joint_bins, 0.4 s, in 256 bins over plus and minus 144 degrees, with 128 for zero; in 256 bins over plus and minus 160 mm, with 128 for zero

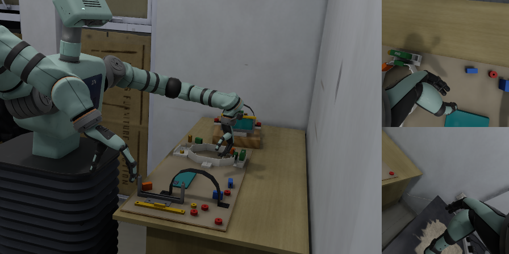R joints 25 140 -33 130 114 -25 35, 391 -401 306, 0 0 -100, 100 0 0, 81, tips 13 -10 103, 18 89 104, 3 90 105. L joints 54 61 -43 74 123 -107 111, 516 309 121, -38 -69 -61, -36 -50 79, 27, tips 13 -19 105, 17 -59 105, 4 -58 105. Torso joints 238. Base. Camera 752 -1147 685, -23 92 -30, 96 26 6

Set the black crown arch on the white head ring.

128 128 128 128 128 128 128 255 128 128 128 128 128 128 128 128 128 130 121 126 124 138 127 132 85 128 128 128 128 128 128 128 128 128 128 128 128 128
